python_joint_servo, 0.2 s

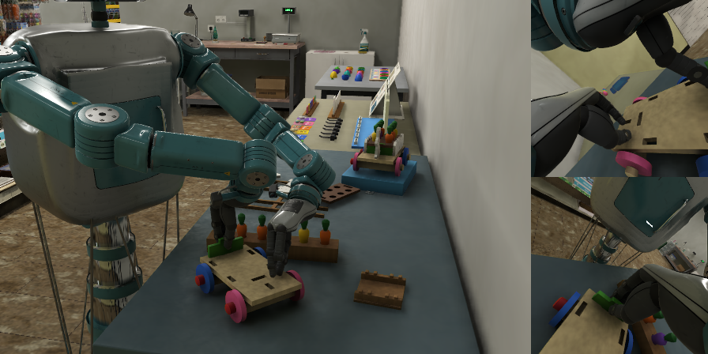R joints 77 -3 -85 43 108 -99 -115, 435 1 932, -3 0 -100, -95 31 3, 2, tips 14 37 124, 23 53 126, 5 54 124. L joints 59 14 -56 56 96 -46 -60, 584 -10 925, 12 -35 -93, -29 88 -37, 4, tips 15 -33 124, 16 -61 126, 6 -43 74. Torso joints 363. Base. Camera 1151 -682 1403, -63 71 -32, 75 66 0
right.servo_j([1.348, -0.058, -1.480, 0.742, 1.883, -1.728, -2.015])
right.gripper.move(0.002)
right.move_thumb(0.014, 0.037, 0.124)
right.move_index(0.023, 0.053, 0.126)
right.move_middle(0.005, 0.054, 0.124)
left.servo_j([1.021, 0.237, -0.982, 0.980, 1.681, -0.807, -1.047])
left.gripper.move(0.004)
left.move_thumb(0.015, -0.033, 0.124)
left.move_index(0.016, -0.061, 0.126)
left.move_middle(0.006, -0.043, 0.074)
torso.move(0.363)
base.move(0.000, 0.000, 0.000)

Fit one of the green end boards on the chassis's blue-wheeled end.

right.servo_j([1.347, -0.057, -1.477, 0.744, 1.880, -1.727, -2.012])
right.gripper.move(0.001)
right.move_thumb(0.014, 0.036, 0.124)
right.move_index(0.023, 0.054, 0.126)
right.move_middle(0.005, 0.055, 0.124)
left.servo_j([1.023, 0.236, -0.984, 0.979, 1.677, -0.807, -1.043])
left.gripper.move(0.009)
left.move_thumb(0.015, -0.028, 0.125)
